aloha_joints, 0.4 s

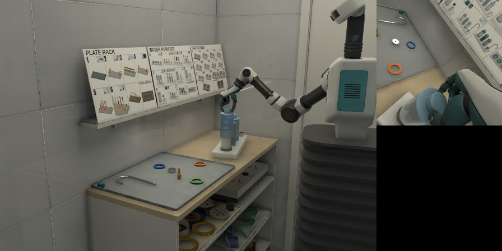R joints 40 27 92 39 -96 -14, 572 -361 268, 0 -1 -100, 94 34 0, 21, tips 15 22 124, 16 71 125, 6 45 63, -10 42 56, -22 42 51. Torso joints 425. Base. Camera 85 1544 654, 34 -91 -24, -94 -35 0
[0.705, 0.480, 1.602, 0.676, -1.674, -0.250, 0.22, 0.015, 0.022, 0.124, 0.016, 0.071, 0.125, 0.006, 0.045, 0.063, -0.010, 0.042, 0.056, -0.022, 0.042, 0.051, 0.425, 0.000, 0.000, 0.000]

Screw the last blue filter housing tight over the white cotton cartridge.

[0.621, 0.467, 1.569, 0.660, -1.564, -0.287, 0.06, 0.016, 0.036, 0.121, 0.017, 0.057, 0.122, 0.006, 0.045, 0.063, -0.010, 0.041, 0.057, -0.021, 0.042, 0.051, 0.425, 0.000, 0.000, 0.000]
